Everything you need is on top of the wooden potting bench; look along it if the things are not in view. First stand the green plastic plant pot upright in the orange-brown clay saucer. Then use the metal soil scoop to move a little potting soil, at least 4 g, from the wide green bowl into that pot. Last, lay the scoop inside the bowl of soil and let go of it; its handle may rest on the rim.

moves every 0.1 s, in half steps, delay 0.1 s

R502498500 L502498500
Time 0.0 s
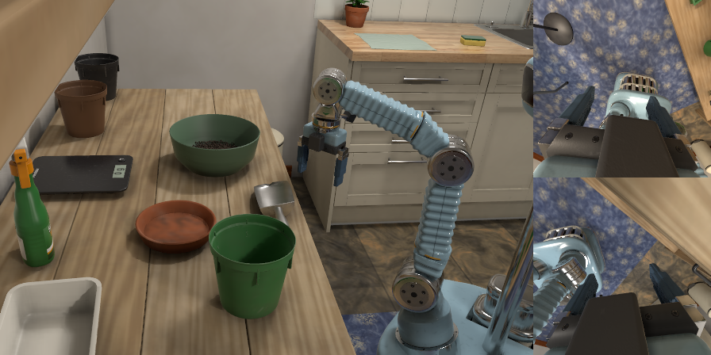C528 R536650530500600500420500560094e606625511 L631650374500600500420500560094e686630417

R502492502 L502492500
R502480502e500484500 L502480500e500484500
R500466502e500466500 L500466502e502466500
R502452500e500456500 L502452502e500456500
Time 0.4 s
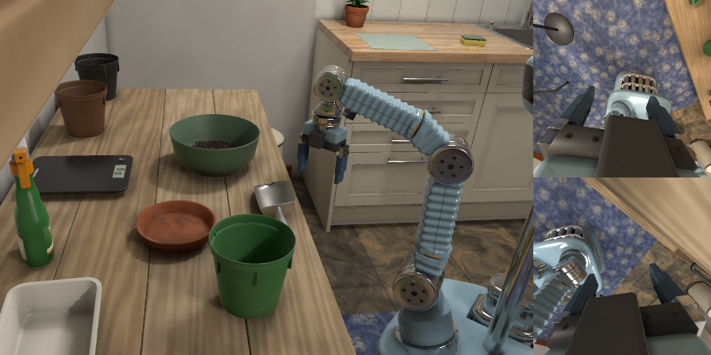C528 R536648530500600500420500560094e606624512 L631647374500600500420500560094e686629417

R502444500e496456501 L502444500e492458497
R502446500e496458501 L502446500e494458497
R502456502e500458500 L500456500e500458500
R502456502e500458500 L502456502e502458500
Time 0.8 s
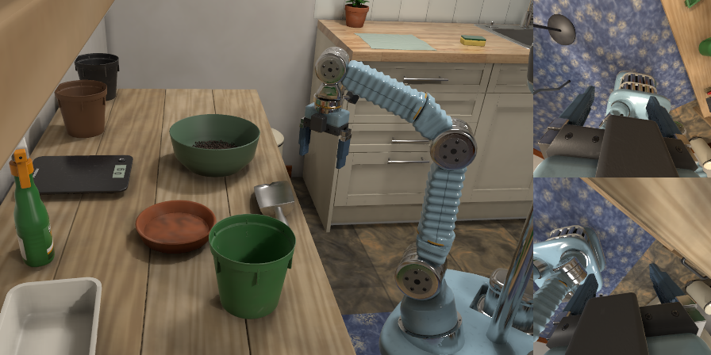C528 R536637530500600500420500560094e605615512 L631637374500600500420500560094e685620416

R502454500e500458500 L502454502e500458500
R502456500e500458500 L502456500e500458500
R502458500e500458500 L502458500e500458500
R502460502e502458498 L502460500e504458503
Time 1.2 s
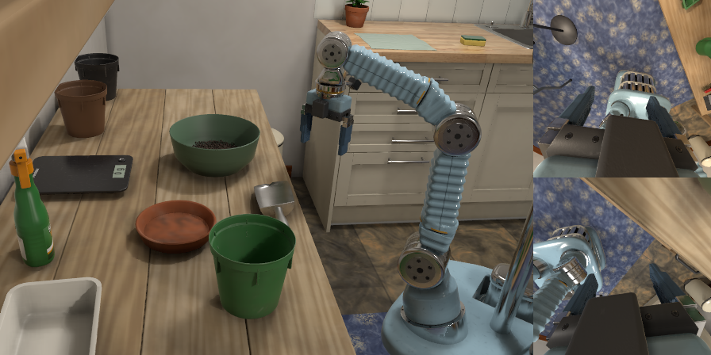C528 R536628530500600500420500560094e605606512 L631628374500600500420500560094e685611416

R502470502e504460497 L502470502e508458503
hold
hold
hold
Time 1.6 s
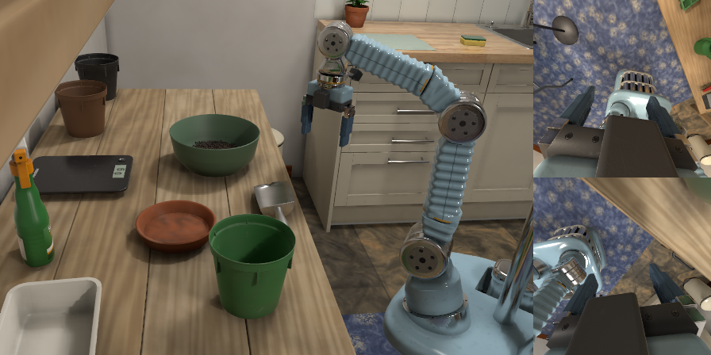C528 R536624530500600500420500560094e606598511 L631624374500600500420500560094e686604417

hold
R500496500
R500496500500500500496 L502496500
R492492487496500501500
R478488465491498505493
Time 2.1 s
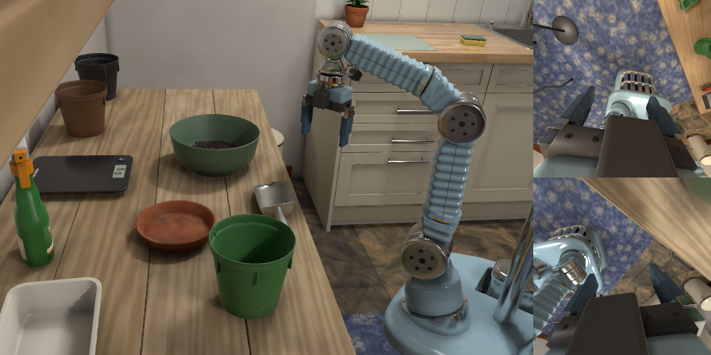C528 R536624530500600500420500560090e606599511 L631624374500600500420500560094e686604417

R464482439487496506500
R452476419483496508494
R446472408479496509500
R446472404478496511493e463502505
